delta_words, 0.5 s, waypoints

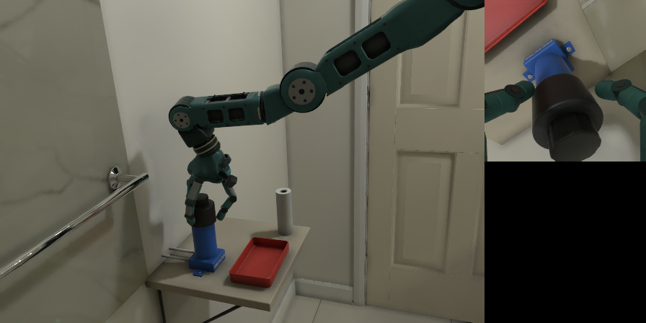R -135 474 974, -27 96 -2, -96 -27 -8, 73, tips 0 -45 152, 39 22 153, -39 22 152. Base. Camera 618, -3 34 94, 100 8 0

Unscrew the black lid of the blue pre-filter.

R right 0 tipnear 1 cw 63 open 1t500500500i501500500m499501500 B500500500
